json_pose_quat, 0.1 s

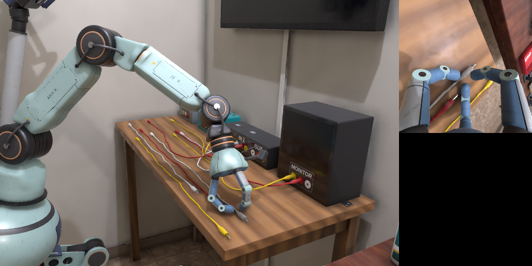R 439 -475 15, -1 -56 -83, -87 -40 28, 22, tips 0 -20 133, 16 9 133, -16 10 133. Base. Camera 45 -1046 436, 42 85 -31, 90 -44 1
{"arm": {"position": [0.439, -0.475, 0.015], "rotation": [0.253, 0.826, -0.483, 0.143], "gripper": 0.022, "thumb": [0.000, -0.020, 0.133], "index": [0.016, 0.009, 0.133], "middle": [-0.016, 0.010, 0.133]}, "base": [0.000, 0.000, 0.000]}

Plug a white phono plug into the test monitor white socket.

{"arm": {"position": [0.439, -0.475, 0.010], "thumb": [0.000, -0.020, 0.132], "middle": [-0.017, 0.010, 0.133]}}
